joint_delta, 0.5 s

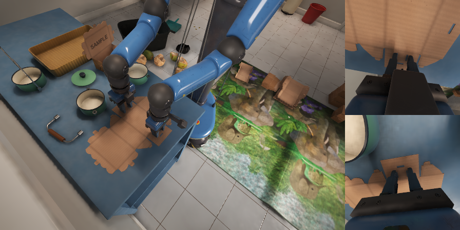R joints -20 26 64 -1 -89 -74, 564 -55 14, 1 0 -100, -100 -7 -1, 30. L joints -10 19 74 0 -92 -76, 552 126 14, 1 0 -100, -100 -7 -1, 30. Torso joints 704. Base. Camera 769 309 593, -46 -27 -85, -64 76 10

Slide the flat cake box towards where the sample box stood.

R480453569502473515501 L505443574505478501501 B500500500
